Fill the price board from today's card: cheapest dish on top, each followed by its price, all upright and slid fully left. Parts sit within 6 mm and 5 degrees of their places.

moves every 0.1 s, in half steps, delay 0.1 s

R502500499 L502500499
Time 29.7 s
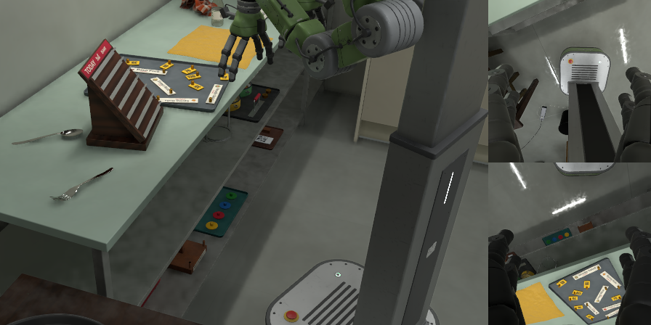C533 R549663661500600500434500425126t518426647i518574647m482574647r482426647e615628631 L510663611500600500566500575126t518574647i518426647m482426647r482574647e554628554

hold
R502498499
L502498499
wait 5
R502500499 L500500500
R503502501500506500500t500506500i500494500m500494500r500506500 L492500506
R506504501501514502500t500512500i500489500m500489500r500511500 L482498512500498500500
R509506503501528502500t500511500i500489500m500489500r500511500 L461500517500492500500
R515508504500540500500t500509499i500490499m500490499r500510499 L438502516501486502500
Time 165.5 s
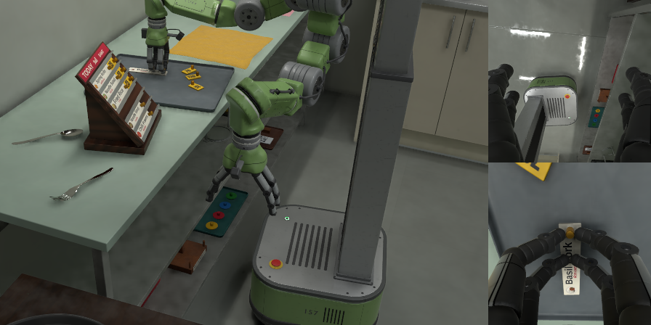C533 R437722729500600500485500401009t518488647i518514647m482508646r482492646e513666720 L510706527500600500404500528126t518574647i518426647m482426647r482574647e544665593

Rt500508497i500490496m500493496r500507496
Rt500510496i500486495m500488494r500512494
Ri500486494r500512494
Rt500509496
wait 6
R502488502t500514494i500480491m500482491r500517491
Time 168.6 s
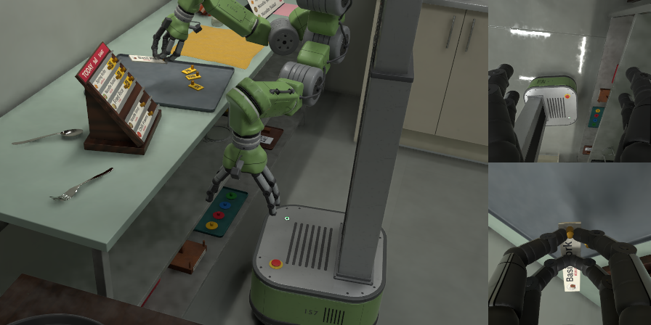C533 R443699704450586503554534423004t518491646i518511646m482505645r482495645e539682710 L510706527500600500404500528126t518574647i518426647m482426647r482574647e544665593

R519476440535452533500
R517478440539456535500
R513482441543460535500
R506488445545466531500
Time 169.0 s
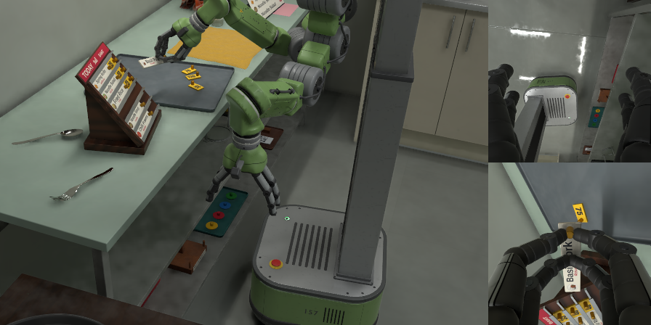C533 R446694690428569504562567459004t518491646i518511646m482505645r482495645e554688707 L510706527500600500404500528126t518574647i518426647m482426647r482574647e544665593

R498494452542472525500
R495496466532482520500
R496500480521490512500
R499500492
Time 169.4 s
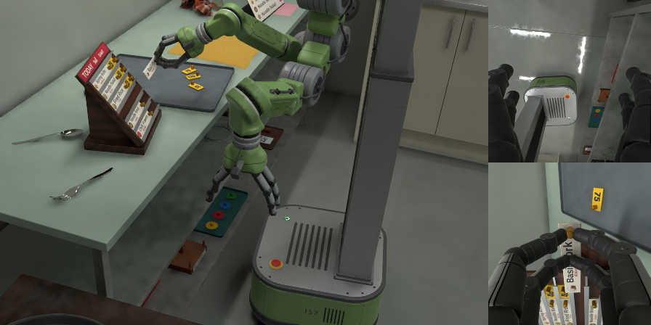C533 R445692681417555508554584491004t518491646i518511646m482505645r482495645e560690706 L510706527500600500404500528126t518574647i518426647m482426647r482574647e544665593

R500500500502498502500i500474486
hold
hold
R496504502
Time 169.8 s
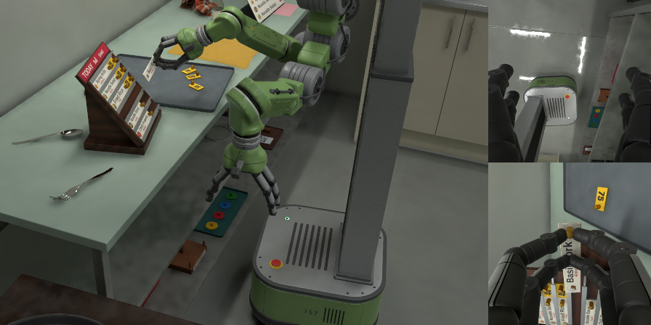C533 R444692680416553508553585495004t518491646i518511646m482505645r482495645e561690706 L510706527500600500404500528126t518574647i518426647m482426647r482574647e544665593

R490510501500502500500
R486510501500504500500
R486510501
R488512501500502500500
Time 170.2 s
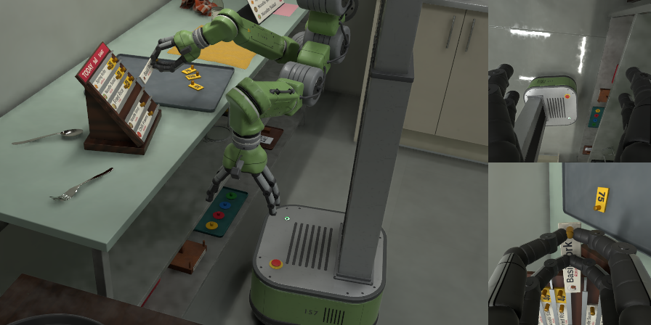C533 R442694680416553509553585494004t518491646i518511646m482505645r482495645e559690705 L510706527500600500404500528126t518574647i518426647m482426647r482574647e544665593

R490512501
R494510500
R500510500
R504510500498500498500
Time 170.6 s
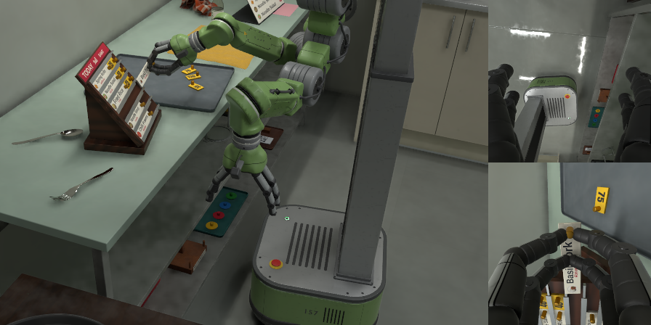C533 R440698680416553510553585493004t518491646i518511646m482505645r482495645e558690705 L510706527500600500404500528126t518574647i518426647m482426647r482574647e544665593

R506508500
R502504500500500494500
R496500498499500490500
R492498497497500488500
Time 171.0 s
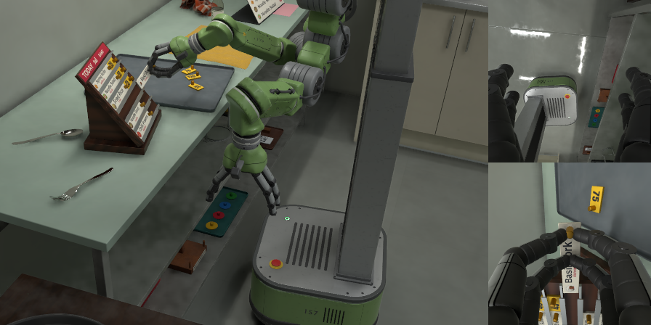C533 R440699680418556510556583493004t518491646i518511646m482505645r482495645e558690705 L510706527500600500404500528126t518574647i518426647m482426647r482574647e544665593

R494496494497500488500
hold
hold
R502498502
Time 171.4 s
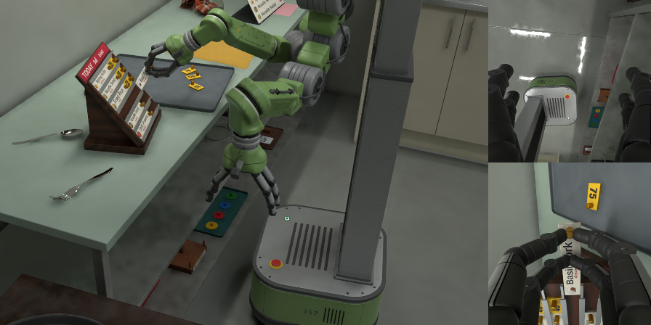C533 R438699679422562509561579492004t518491646i518511646m482505645r482495645e553688703 L510706527500600500404500528126t518574647i518426647m482426647r482574647e544665593

hold
R502498500
R501498492
R500498480
R499500468498498500500
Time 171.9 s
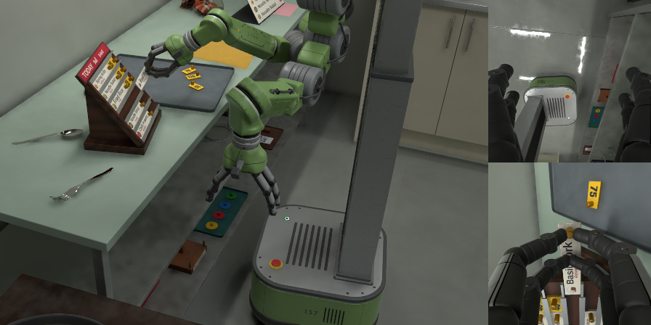C533 R438699677422562509561579492004t518491646i518511646m482505645r482495645e553688702 L510706527500600500404500528126t518574647i518426647m482426647r482574647e544665593

R497498456498496500500
R495496436
R494498420
R493498406
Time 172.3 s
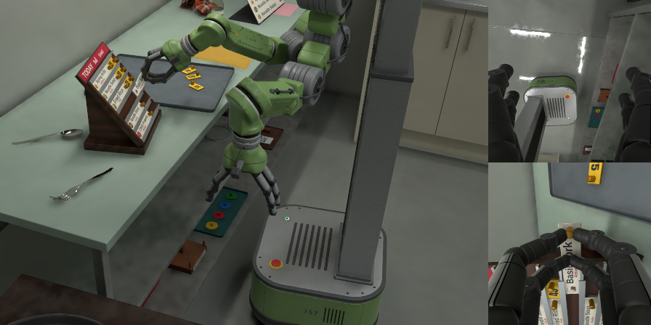C533 R437699665422562507561579492004t518491646i518511646m482505645r482495645e550687698 L510706527500600500404500528126t518574647i518426647m482426647r482574647e544665593

R494498402
R494498400
R494498404
R496496422
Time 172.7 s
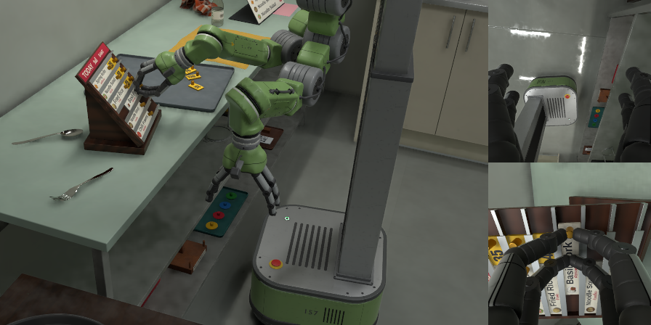C533 R435699644422562507561579492004t518491646i518511646m482505645r482495645e543682687 L510706527500600500404500528126t518574647i518426647m482426647r482574647e544665593

R500496444
R501496464
R503496482
R504496494
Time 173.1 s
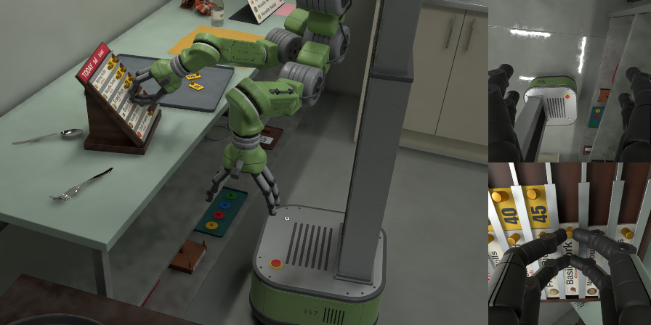C533 R434699632422562507561579492004t518491646i518511646m482505645r482495645e539677679 L510706527500600500404500528126t518574647i518426647m482426647r482574647e544665593

R504498500498500500500
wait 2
R504496504t500513494i500480490m500483491r500518491
Rt500504498i500493497m500494497r500506497
R506496504t500499500i500501500m500501500r500499500
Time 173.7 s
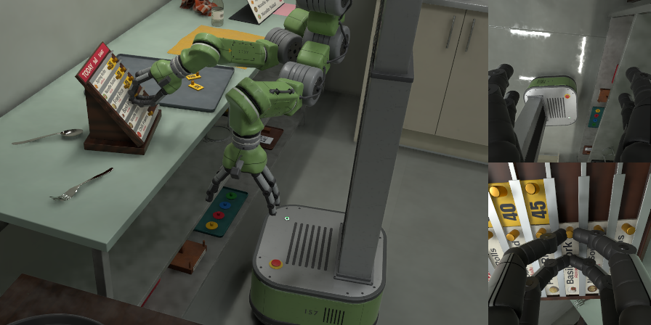C533 R434699632422562507561579492004t518491646i518511646m482505645r482495645e538677679 L510706527500600500404500528126t518574647i518426647m482426647r482574647e544665593

R508494503t500499500i500501500m500501500r500499500
R510492503t500499500i500501500m500501500r500499500
R514490503t500498500i500502500m500502500r500498500
R520490504504496496500t500495500i500505500m500507500r500493500
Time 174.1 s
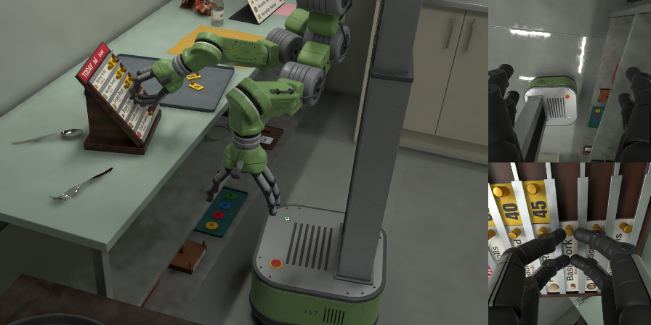C533 R435698632422562507561579492008t518489646i518513646m482508646r482492646e539677679 L510706527500600500404500528126t518574647i518426647m482426647r482574647e544665593

R529490512507492489500t500489500i500511500m500514500r500486500
R543494535514484479500t500491500i500508500m500513501
R553498560520478468500r500491501
R549508580521474466500
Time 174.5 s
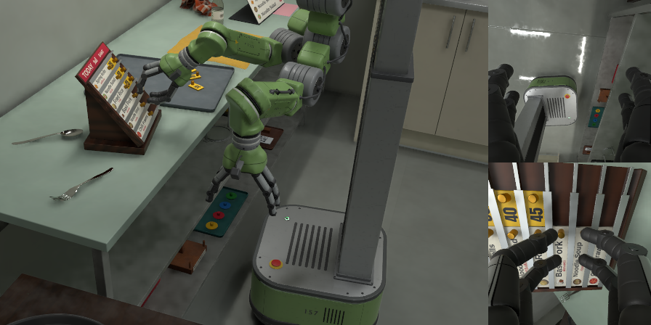C533 R443697636429570505570571504027t518478647i518522647m482520646r482480646e541678681 L510706527500600500404500528126t518574647i518426647m482426647r482574647e544665593

R541516593519474466500
R534520600517474467500
R530522600517474467500
R532524600515472467500
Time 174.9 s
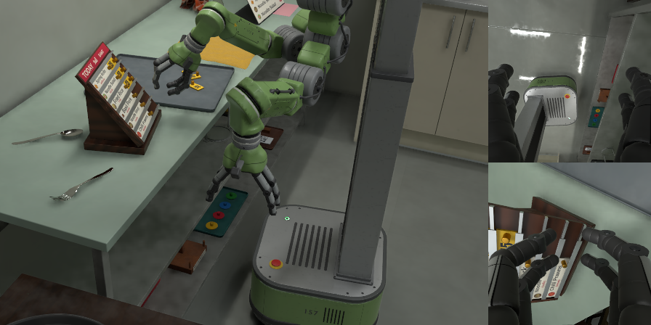C533 R452701656447585503582550528029t518478647i518522647m482522647r482478647e544680691 L510706527500600500404500528126t518574647i518426647m482426647r482574647e544665593

R534524600513472467500
R534524600511470465500
R536522599509468465500
R538522599507468467500
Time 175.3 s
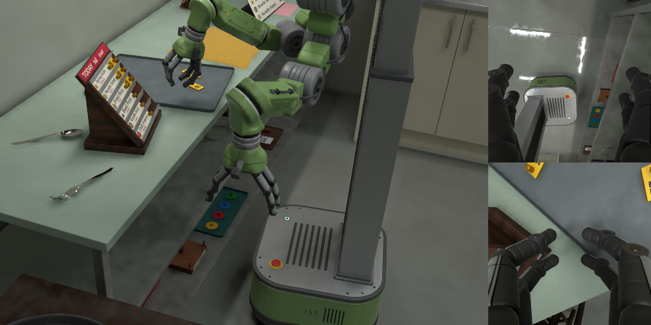C533 R459706677469595502582526550029t518478647i518522647m482522647r482478647e545679700 L510706527500600500404500528126t518574647i518426647m482426647r482574647e544665593

R538522597507468467500
R536522593505468467500
R531520584502472472500
R523516564500480478500
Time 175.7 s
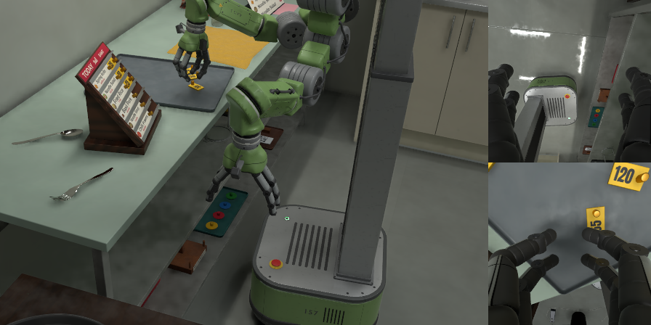C533 R468712700494600500570504571029t518478647i518522647m482522647r482478647e545674709 L510706527500600500404500528126t518574647i518426647m482426647r482574647e544665593

R515508541501488486500
R510502519502494494500
R504500506
hold
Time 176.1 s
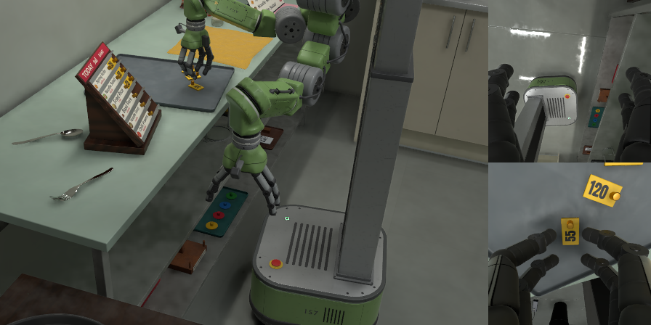C533 R470713705500600500566500575029t518478647i518522647m482522647r482478647e544672710 L510706527500600500404500528126t518574647i518426647m482426647r482574647e544665593

hold
hold
R502512502t500503500i500497500m500497500r500503500
R502524500t500505500i500495500m500495500r500505500
R504530500t500505500i500495500m500495500r500505500
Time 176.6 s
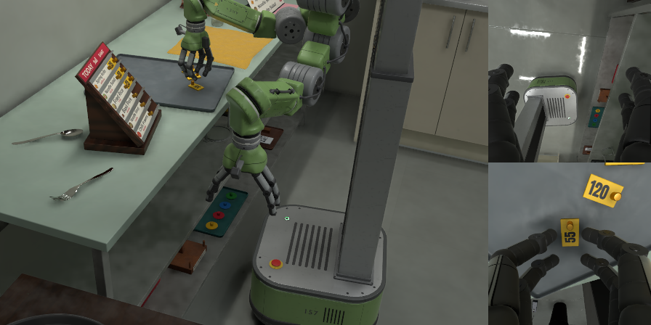C533 R471715705501600500566500575026t518479647i518521647m482521647r482479647e544672710 L510706527500600500404500528126t518574647i518426647m482426647r482574647e544665593

R502532500t500505500i500495500m500495500r500506500
R502528502t500505500i500495500m500495500r500506500
R502518502t500505500i500495500m500495500r500506500
Rt500505500i500495500m500495500r500506500
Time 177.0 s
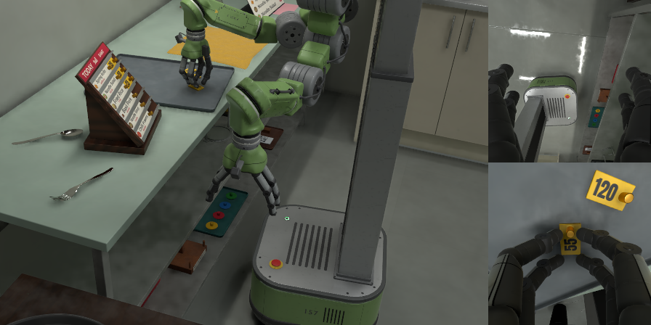C533 R471721705501600500566500575013t518486647i518515647m482515647r482486647e545676710 L510706527500600500404500528126t518574647i518426647m482426647r482574647e544665593

Rt500505500i500495500m500495500r500506500
Rt500505500i500495500m500494500r500506500
Rt501500500i500500499m500494500r500506500
Rt500502499i500497499m500497499r500502499
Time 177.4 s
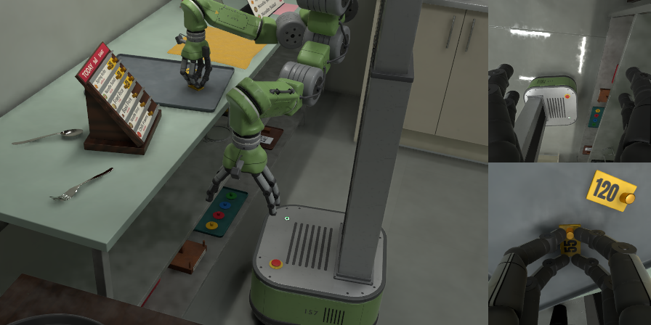C533 R471722705500600500566500575007t518490647i518512648m482509647r482493647e545676710 L510706527500600500404500528126t518574647i518426647m482426647r482574647e544665593

Rt500506497i500492497m500495497r500505497
Rt500509496i500487495m500491495r500510495
Rt500511496i500484494m500488494r500513494
hold
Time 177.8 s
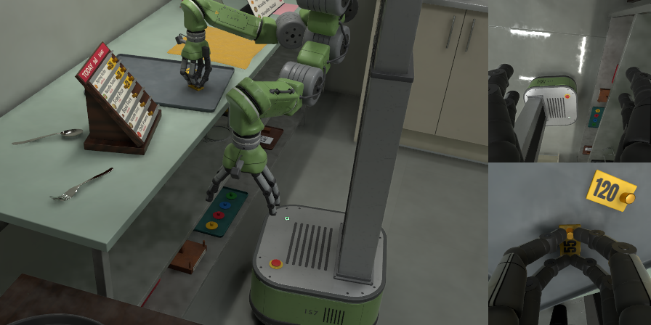C533 R471722705500600500566500575005t518490647i518512647m482506646r482495646e545676710 L510706527500600500404500528126t518574647i518426647m482426647r482574647e544665593

Rt500510496
Ri500485493
hold
R502498500500500502500t500512494i500483492m500487493r500514493
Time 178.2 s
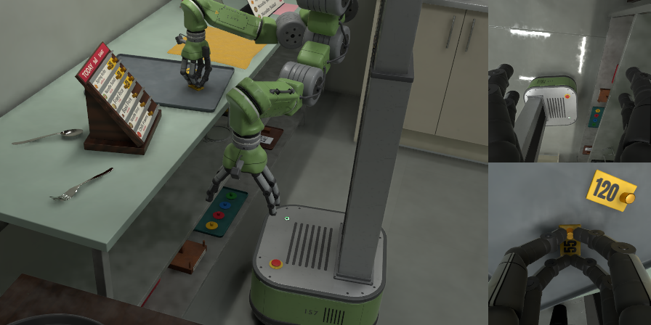C533 R471722705500600500566500575005t518490647i518511647m482506646r482495646e545676710 L510706527500600500404500528126t518574647i518426647m482426647r482574647e544665593

R502490500500502504500t500513494i500481491m500485492r500516492
R500476496501508508500m500484492
R493458485501518518500r500516491
R486444469502526526500
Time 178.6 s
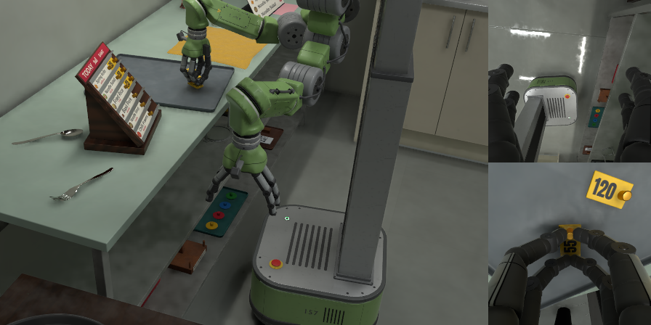C533 R469717703493600501571504571004t518491647i518511647m482506645r482495646e547677710 L510706527500600500404500528126t518574647i518426647m482426647r482574647e544665593

R474444450501534534500
R463452435497538542500
R456462425494540547500
R456470423490540547500
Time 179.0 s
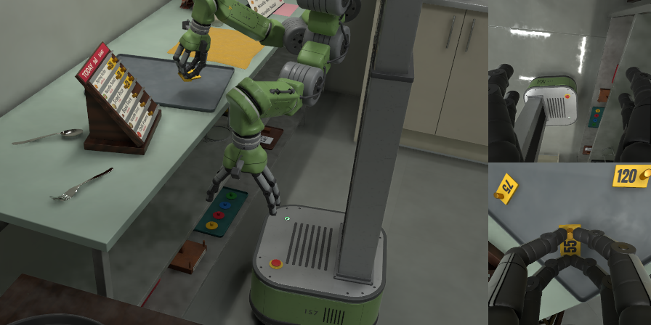C533 R462707692469595505582524552004t518491647i518511647m482506645r482495646e549679707 L510706527500600500404500528126t518574647i518426647m482426647r482574647e544665593

R456472423486538549500
R456474425484538551500
R456474427480536552500
R458474429478532550500
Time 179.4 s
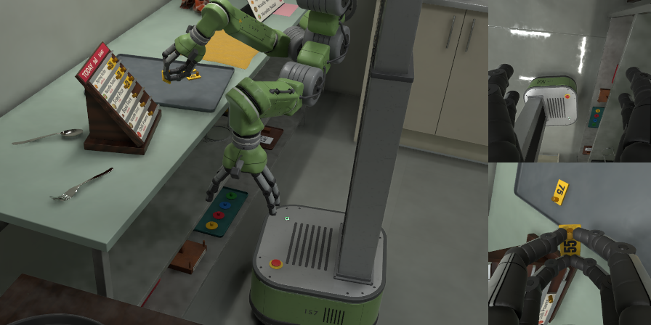C533 R451701675439578510578558524004t518491647i518511647m482506645r482495646e551684701 L510706527500600500404500528126t518574647i518426647m482426647r482574647e544665593

R459478433478526546500
R461484443479520542500
R471490460484514529500
R482496477489508519500
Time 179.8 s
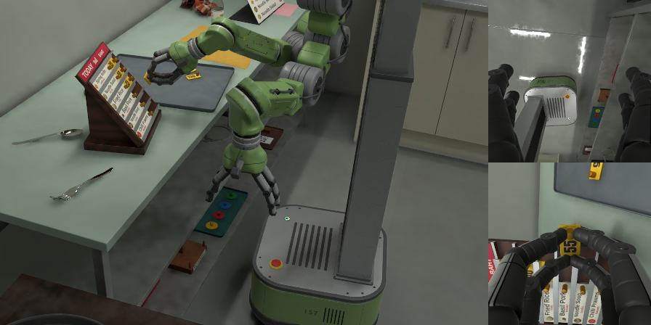C533 R442696661419557513558582500004t518491647i518511647m482506645r482495646e551687696 L510706527500600500404500528126t518574647i518426647m482426647r482574647e544665593

R491498493
hold
hold
hold
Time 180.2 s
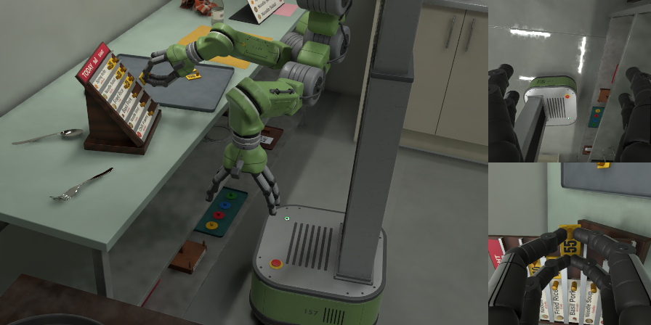C533 R440696659416553513553585496004t518491647i518511647m482506645r482495646e551687694 L510706527500600500404500528126t518574647i518426647m482426647r482574647e544665593

R500502500500502500500
R498504500
R498504500502504502500
R496504500502504502500t500513494i501480491
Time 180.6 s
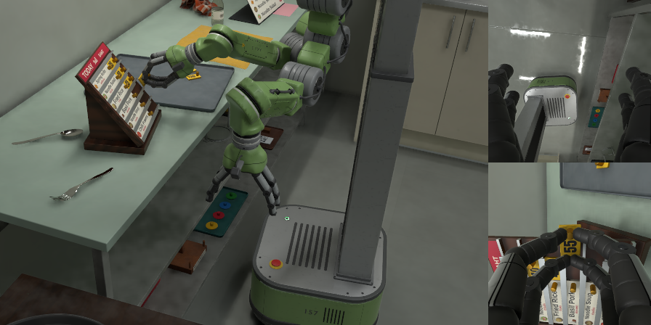C533 R439697659416553515553585496004t518491647i518511647m482506645r482495646e550687694 L510706527500600500404500528126t518574647i518426647m482426647r482574647e544665593

R494504500
R494506502
R498506502
R500504500500500498500
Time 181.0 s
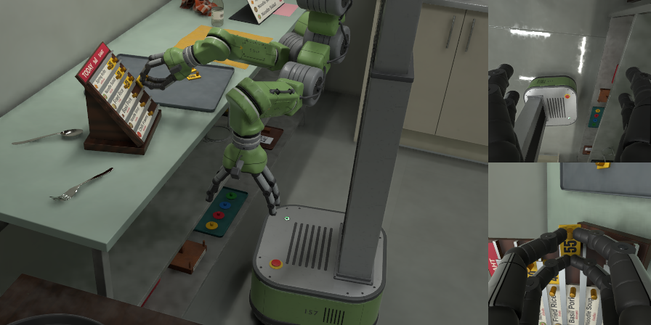C533 R437698659416552516552585496004t518491647i518511647m482506645r482495646e549686693 L510706527500600500404500528126t518574647i518426647m482426647r482574647e544665593

R502504500
R502502500500500498500i501480491
R500500498498500494500i501480491
R496498498497498490500i501480491
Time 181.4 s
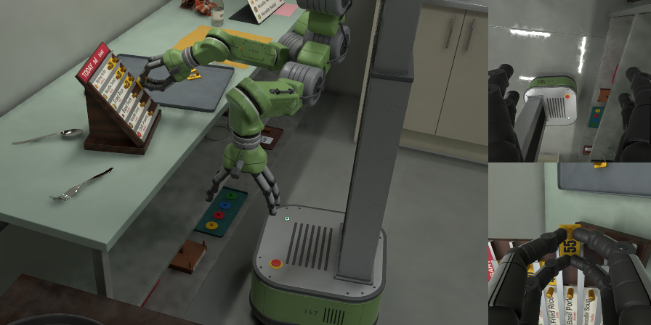C533 R437699658417554516554584495004t518491647i518511647m482506645r482495646e549686693 L510706527500600500404500528126t518574647i518426647m482426647r482574647e544665593

R494498498495498488500i501480491
R496496496495498488500i501480491
R497496490i501480491
R498498480i501480491
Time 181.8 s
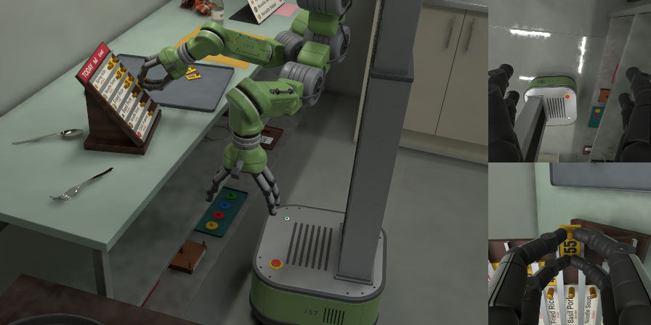C533 R436699657422561513561579494004t518491647i518511647m482506645r482495646e545684691 L510706527500600500404500528126t518574647i518426647m482426647r482574647e544665593

R500498470498496500500i501480491
R499496462496494500500i502480491
R499498458i502480491
R499498460i502480491
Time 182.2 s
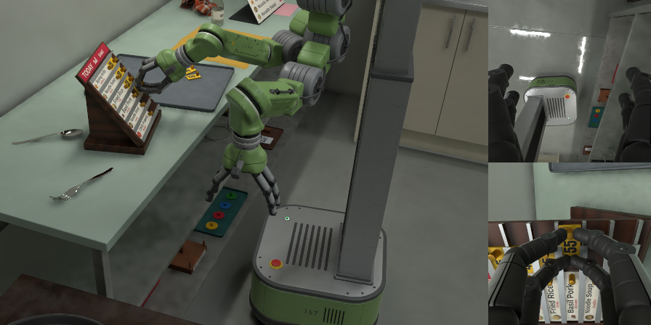C533 R435699650422561510561579494004t518491647i518511647m482506645r482495646e544683689 L510706527500600500404500528126t518574647i518426647m482426647r482574647e544665593

R500498472i502480491
R501498484i502480491
Ri502480491
Ri502480491
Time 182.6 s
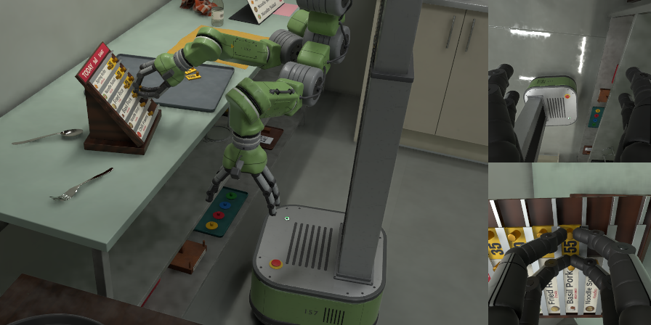C533 R435699644422561510561579494004t518491647i518511647m482506645r482495646e542681685 L510706527500600500404500528126t518574647i518426647m482426647r482574647e544665593

Ri502480491
Ri502480491
Rt500510495i501485493m500488494r500512494
R504498502t500503498i500495498m500496498r500504498
Rt500499500i500501500m500501500r500499500
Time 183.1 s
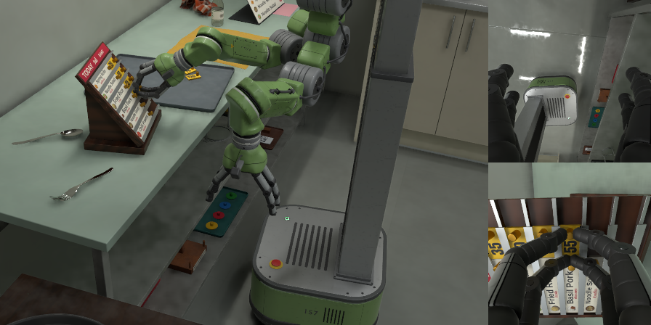C533 R435699644422561510561579494004t518491647i518511647m482506645r482495646e542681685 L510706527500600500404500528126t518574647i518426647m482426647r482574647e544665593

R504496500t500499500i500501500m500501500r500499500
R506494500t500499500i500502500m500502500r500499500
R510492501t500498500i500502500m500502500r500498500
R512492503498500500500t500495500i500505500m500505500r500493500
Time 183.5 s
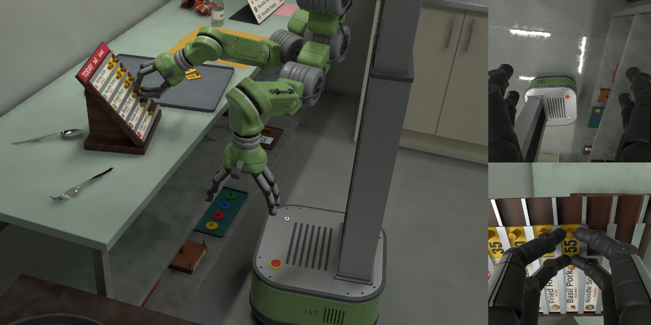C533 R435698644422561510561579494009t518489647i518514647m482508646r482493646e542681685 L510706527500600500404500528126t518574647i518426647m482426647r482574647e544665593

R515492513496502496500t500490499i500509499m500511500r500487500
R520494526493504492500t500491500m500512501r500487501
R526494552489506487500t500494500r500490501
R534498576486510479500i500502500
